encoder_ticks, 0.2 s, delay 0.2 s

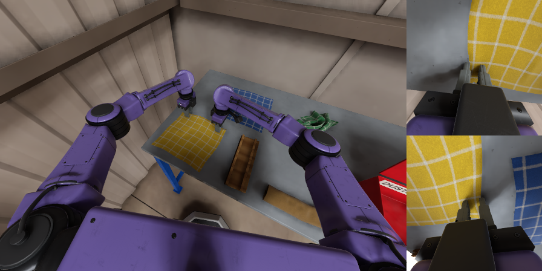R joints 77 8 94 63 -69 -104 19, 570 -2 13, 0 0 -100, 93 -37 0, 22. L joints 81 21 90 53 -65 -98 -49, 644 172 14, 1 0 -100, -93 37 -1, 20. Torso joints 747. Base. Head 9 56. Camera 119 11 601, 55 8 -83, 15 -99 0
2927,2138,3117,2760,1258,862,2263,22,2971,2292,3069,2654,1314,930,1487,20,747,0,0,2048,2147,2686

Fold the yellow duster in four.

2927,2142,3111,2776,1258,865,2274,17,2970,2306,3065,2676,1316,930,1494,14,747,0,0,2048,2147,2684
